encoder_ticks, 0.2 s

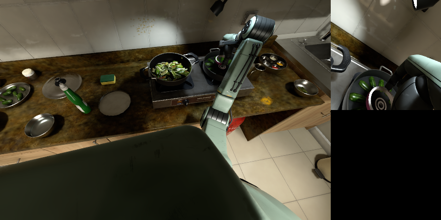R joints -49 51 94 14 -102 -16, 487 576 1092, 9 10 -99, 29 95 12, 38, tips 19 16 149, 19 94 150, 8 53 80, -13 50 71. Torso joints 560. Base. Head 76 58. Camera 47 67 1526, 13 51 -85, 97 -24 0
1488,2628,3117,2212,885,1864,38,19,16,149,19,94,150,8,53,80,-13,50,71,560,0,0,2048,2914,2707

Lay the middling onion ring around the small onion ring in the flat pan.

1494,2673,2988,2204,934,1857,24,20,20,149,20,89,149,8,53,80,-13,50,71,560,0,0,2048,2913,2707
